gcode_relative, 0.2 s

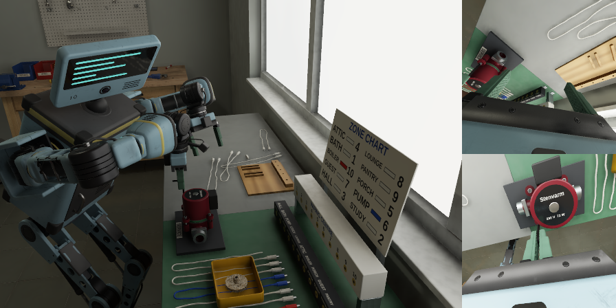R 446 -34 161, 0 -1 -100, 47 -88 1, 4. L 446 191 199, 32 -15 -94, 42 91 0, 110. Base. Camera 997 -986 737, -33 85 -40, 94 35 -4

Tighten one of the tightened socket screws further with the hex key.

T1 G91 G1 X-0.2 Y1.0 Z0.0 A0.0 B0.3 C-12.0 S0.3
